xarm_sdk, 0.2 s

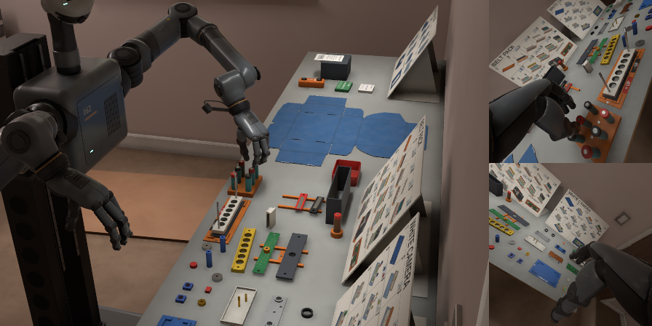R 381 -471 1110, 0 0 -100, 100 0 0, 96, tips 17 -13 122, 29 106 123, 6 107 125, -18 107 121. L 478 197 937, 1 -1 -100, -88 47 -1, 26, tips 17 -25 123, 25 -68 125, 6 -68 124, -13 -40 67. Base. Camera 984 -1344 1789, -29 83 -47, 95 31 -3
right.set_servo_cartesian([381.4, -471.4, 1109.6, -180.0, 0.0, 90.0])
right.set_gripper_position(850)
right.move_thumb(16.8, -12.7, 121.9)
right.move_index(29.1, 106.0, 123.5)
right.move_middle(5.6, 107.0, 124.6)
right.move_ring(-18.0, 106.8, 121.1)
left.set_servo_cartesian([477.6, 196.7, 936.5, -179.2, 0.0, -118.2])
left.set_gripper_position(233)
left.move_thumb(16.6, -25.4, 123.4)
left.move_index(25.5, -68.4, 124.6)
left.move_middle(5.6, -68.2, 124.4)
left.move_ring(-13.1, -40.1, 67.0)
base.move(0.0, 0.0, 0.0)

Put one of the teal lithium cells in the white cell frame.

right.set_servo_cartesian([381.4, -471.7, 1109.5, -180.0, 0.0, 90.0])
left.set_servo_cartesian([477.4, 195.5, 922.4, -179.4, 0.0, -118.2])
left.set_gripper_position(236)
left.move_thumb(16.7, -25.5, 123.6)
left.move_index(25.6, -68.5, 124.7)
left.move_middle(5.6, -68.4, 124.5)
left.move_ring(-13.1, -40.2, 67.4)
base.move(0.2, 0.0, 0.0)
